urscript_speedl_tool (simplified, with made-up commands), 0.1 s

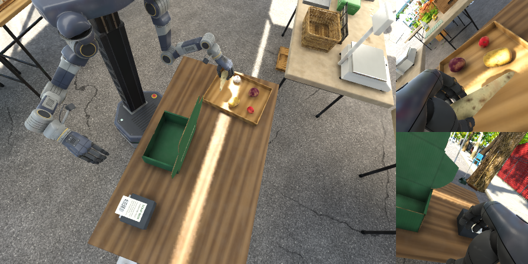R -357 826 304, 39 92 -2, 77 -33 -55, 62, tips 15 8 125, 21 86 126, 4 85 125, -12 86 122, -27 88 109. L 229 931 841, 12 99 -4, -92 13 38, 30, tips 16 -23 124, 21 -68 125, 4 -68 125, -12 -69 122, -28 -65 109. Base. Camera 1015, 6 90 44, 100 -7 0

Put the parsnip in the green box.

right: speedl(in_tool([0.000, 0.000, 0.000, 0.00, 0.00, 0.00]), a=5)
right: rq_move(89)
right: set_thumb([0.000, 0.000, 0.000])
right: set_index([0.000, 0.000, 0.000])
right: set_middle([0.000, 0.000, 0.000])
right: set_ring([0.000, 0.000, 0.000])
right: set_little([0.000, 0.000, 0.000])
left: speedl(in_tool([0.037, 0.025, -0.021, -0.02, 0.08, 0.08]), a=5)
left: rq_move(215)
left: set_thumb([0.000, 0.000, 0.000])
left: set_index([0.000, 0.000, 0.000])
left: set_middle([0.000, 0.000, 0.000])
left: set_ring([0.000, 0.000, 0.000])
left: set_little([0.000, 0.000, 0.000])
set_base([0.000, 0.000, 0.00])
